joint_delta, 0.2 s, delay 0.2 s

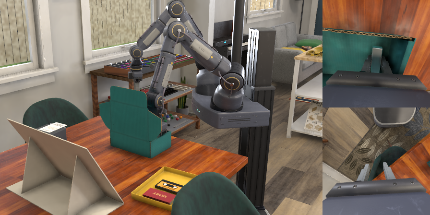R joints -23 37 -29 102 -5 44 -1, 460 -216 146, 0 0 -100, -6 100 0, 40. L joints -20 58 -44 106 37 28 4, 435 257 19, 0 0 -100, -70 71 0, 26. Torso joints 510. Base. Camera 679 1842 734, -16 -94 -31, -99 17 0

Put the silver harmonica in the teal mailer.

L502503502498500499500515 B500500500
